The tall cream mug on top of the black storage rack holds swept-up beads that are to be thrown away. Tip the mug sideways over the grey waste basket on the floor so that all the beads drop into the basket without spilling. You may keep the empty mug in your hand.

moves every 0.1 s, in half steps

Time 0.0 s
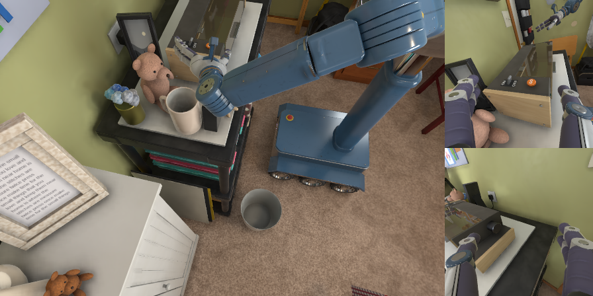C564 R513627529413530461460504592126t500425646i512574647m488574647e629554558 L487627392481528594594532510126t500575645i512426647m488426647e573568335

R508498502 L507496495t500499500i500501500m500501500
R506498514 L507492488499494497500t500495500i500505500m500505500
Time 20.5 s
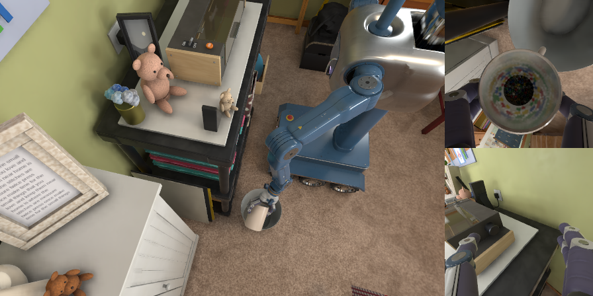C564 R504628533420533450450507586126t500425646i512574647m488574647e633603536 L544817316459578453591537482082t500551646i512452646m488452646e556692348

L510498498464514504500
L511498497462508507500
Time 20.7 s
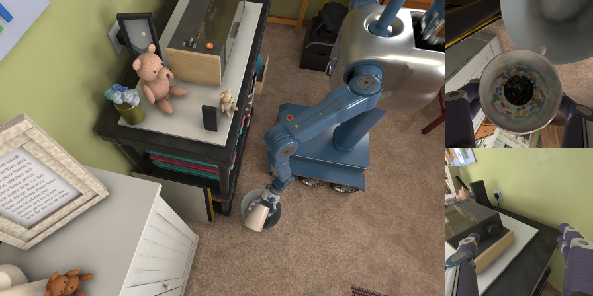C564 R504628533420533450450507586126t500425646i512574647m488574647e633603536 L544817315455571445589535472082t500551646i512452646m488452646e555697353

L511500497462506512500
L510500498466502514500
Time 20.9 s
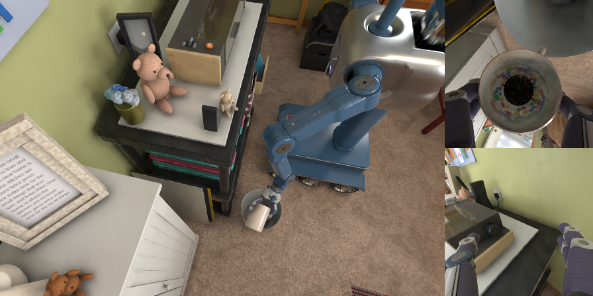C564 R504628533420533450450507586126t500425646i512574647m488574647e633603536 L545817315451561437587534465082t500551646i512452646m488452646e555704360

L510498498468500515500
L508498497469500515500
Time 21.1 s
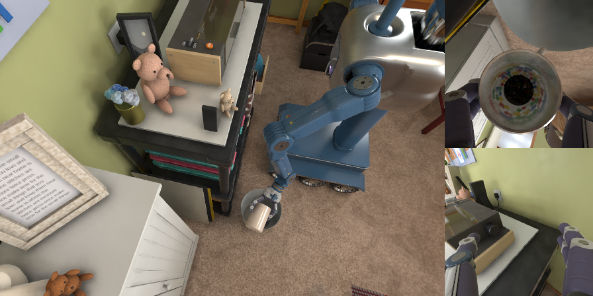C564 R504628533420533450450507586126t500425646i512574647m488574647e633603536 L546817314448550431585534461082t500551646i512452646m488452646e557711365

L507500499471500516500
L506500501472500515500
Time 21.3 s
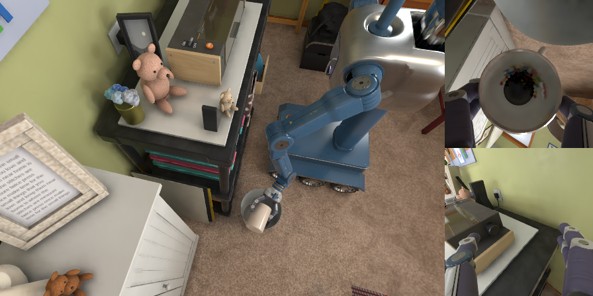C564 R504628533420533450450507586126t500425646i512574647m488574647e633603536 L546818314445540426583535457082t500551646i512452646m488452646e560717370

L504500502469500515500
L502498501469500515500
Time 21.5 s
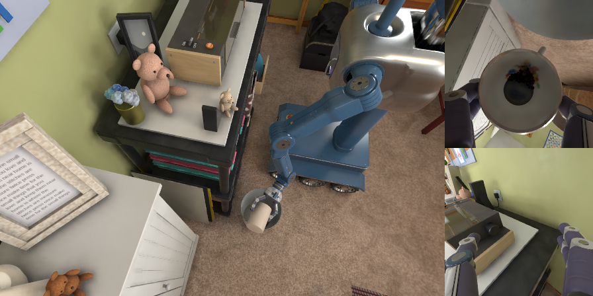C564 R504628533420533450450507586126t500425646i512574647m488574647e633603536 L546818314443528422581534453082t500551646i512452646m488452646e564724373

L502500501472500515500
L502500501472500515500
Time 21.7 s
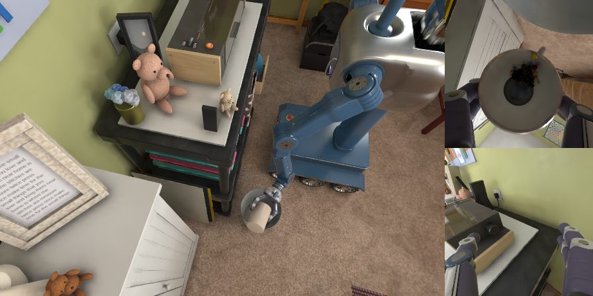C564 R504628533420533450450507586126t500425646i512574647m488574647e633603536 L546818314442517420580533449082t500551646i512452646m488452646e569730376

L502498501473500513500
L504498502478500511500
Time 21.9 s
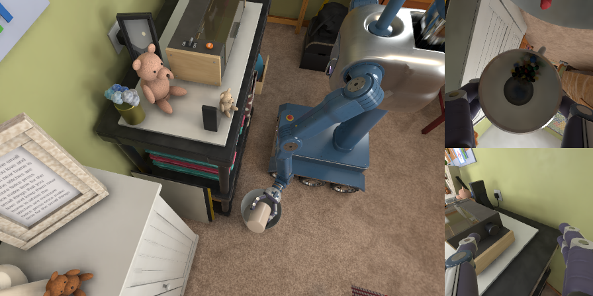C564 R504628533420533450450507586126t500425646i512574647m488574647e633603536 L546818314442505419578532446082t500551646i512452646m488452646e576736377

L504496502481500510500
L503494499485500508500
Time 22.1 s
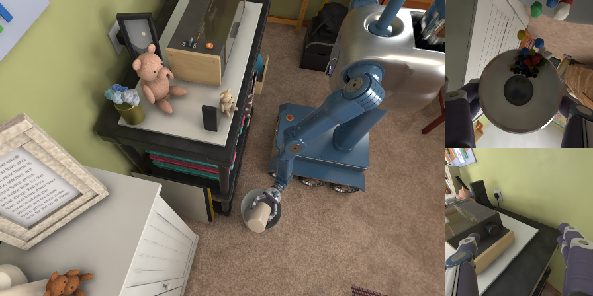C564 R504628533420533450450507586126t500425646i512574647m488574647e633603536 L546818314442498419577531444082t500551646i512452646m488452646e582740377

L503494499490500506500
hold
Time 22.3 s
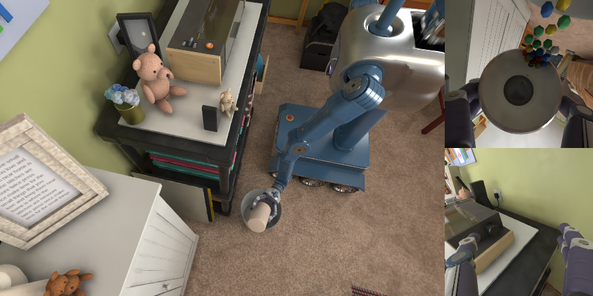C564 R504628533420533450450507586126t500425646i512574647m488574647e633603536 L546818314442493419577530443082t500551646i512452646m488452646e586743376

hold
hold
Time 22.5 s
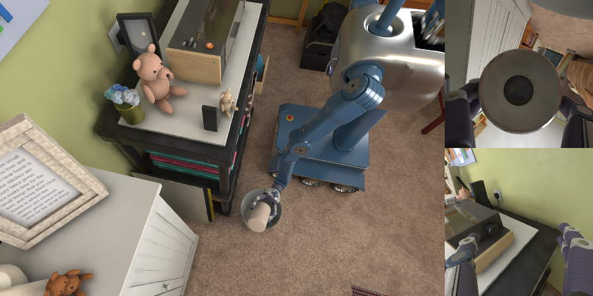C564 R504628533420533450450507586126t500425646i512574647m488574647e633603536 L546818314442493419576530443082t500551646i512452646m488452646e587743376

hold
hold
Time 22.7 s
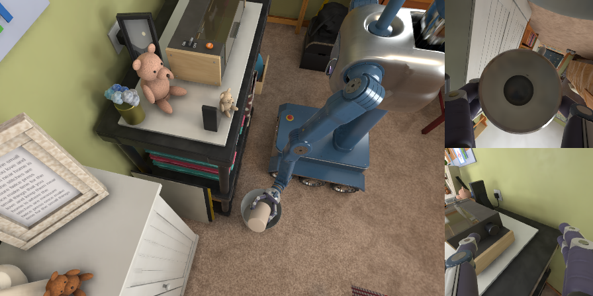C564 R504628533420533450450507586126t500425646i512574647m488574647e633603536 L546818314442493419576530443082t500551646i512452646m488452646e587743376

hold
L502492501
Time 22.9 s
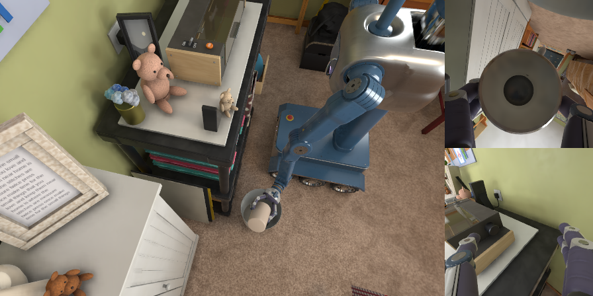C564 R504628533420533450450507586126t500425646i512574647m488574647e633603536 L546818314442493419576530443082t500551646i512452646m488452646e587743376

hold
hold
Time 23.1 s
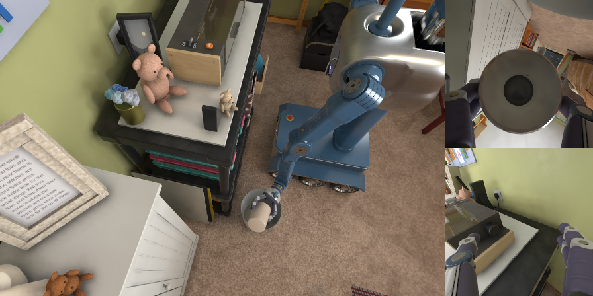C564 R504628533420533450450507586126t500425646i512574647m488574647e633603536 L546818314442493419576530443082t500551646i512452646m488452646e587743376

L500492500501500498500
L500492500506500497500
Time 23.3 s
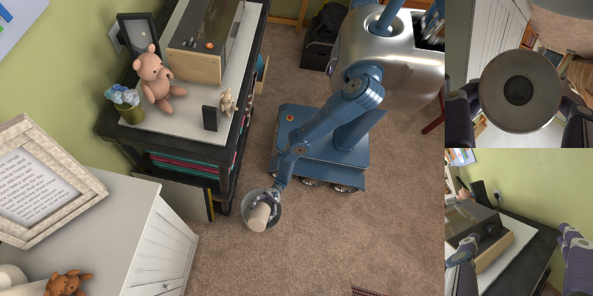C564 R504628533420533450450507586126t500425646i512574647m488574647e633603536 L546818314442494419576530443082t500551646i512452646m488452646e586742376

L500494500512500495500
L502494501515500492500
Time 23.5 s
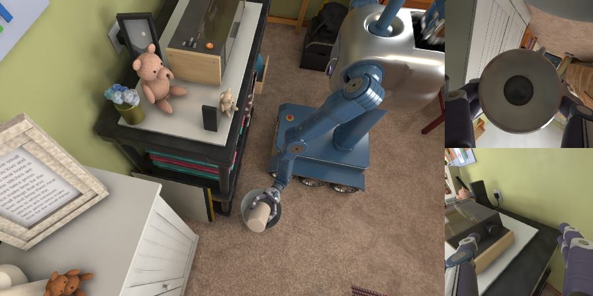C564 R504628533420533450450507586126t500425646i512574647m488574647e633603536 L546818314442498419577531444082t500551645i512452646m488452646e581739377

L503492499519500490500
L501492498524500488500
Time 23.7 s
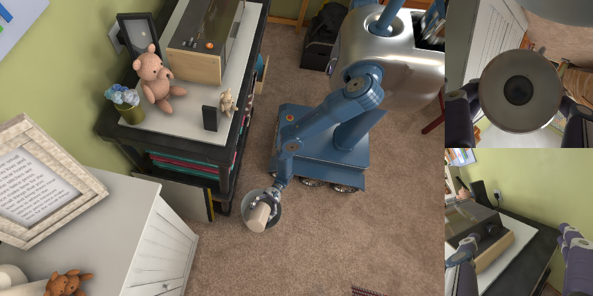C564 R504628533420533450450507586126t500425646i512574647m488574647e633603536 L546818314442507419578532447082t500551646i512452646m488452646e574735377

L501492498527500487500
L501492498527500487500
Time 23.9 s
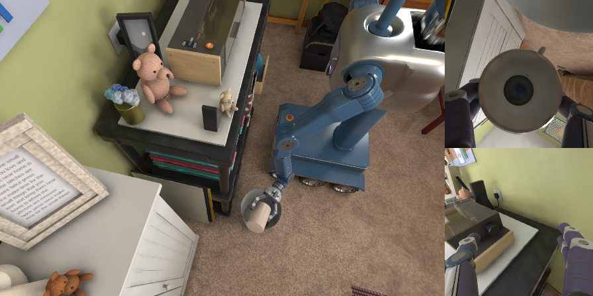C564 R504628533420533450450507586126t500425646i512574647m488574647e633603536 L546818314442518420580533450082t500551646i512452646m488452646e568729375

L501492498528500485500
L501492498528500485500
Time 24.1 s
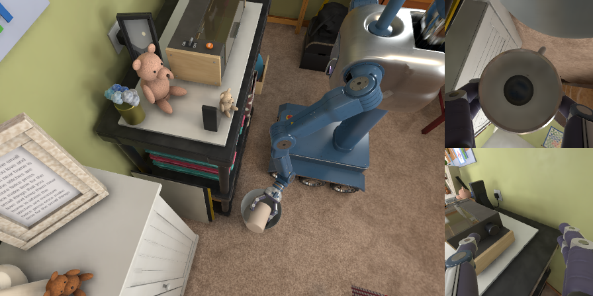C564 R504628533420533450450507586126t500425646i512574647m488574647e633603536 L546818314444530423582534453082t500551646i512452646m488452646e563722373

L500492500527500487500
L497492501527500487500
